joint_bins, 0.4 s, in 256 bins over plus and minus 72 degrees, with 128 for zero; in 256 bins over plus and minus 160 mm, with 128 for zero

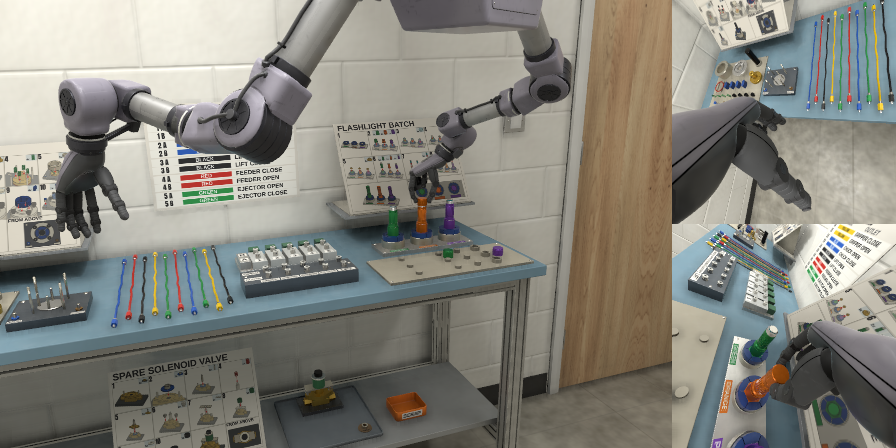R joints -18 43 87 76 -41 -50, 349 -471 1010, 2 3 -100, 87 50 3, 13, tips 16 27 124, 22 65 125, 5 45 63, -12 43 55, -28 40 51. L joints 17 27 85 26 -87 3, 492 451 1140, -37 -5 -93, -93 -7 37, 96, tips 15 12 123, 26 -105 124, 5 -106 125, -16 -106 122, -40 -102 103. Torso joints 780. Base. Camera -441 945 1402, 60 -75 -28, -79 -61 -3

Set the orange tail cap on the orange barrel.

121 123 136 96 141 173 0 128 128 128 128 128 128 128 128 128 128 128 128 128 128 128 128 128 128 128 128 128 255 128 128 128 128 128 128 128 128 128 128 128 128 128 128 128 128 128 128 128
